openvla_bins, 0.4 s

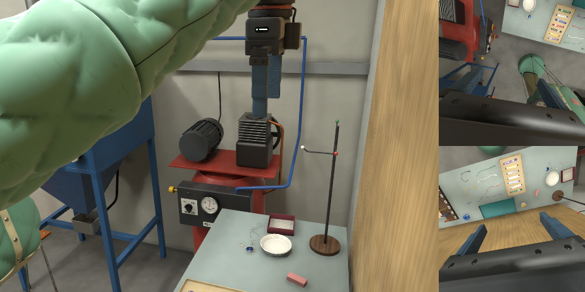R 76 -74 525, 3 93 37, 31 -35 88, 109. L -117 -310 923, 3 93 37, -31 36 -88, 110. Camera 1461, -3 -93 -37

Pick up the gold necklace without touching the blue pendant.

130 151 168 128 147 136 205 128 127 128 128 128 128 255
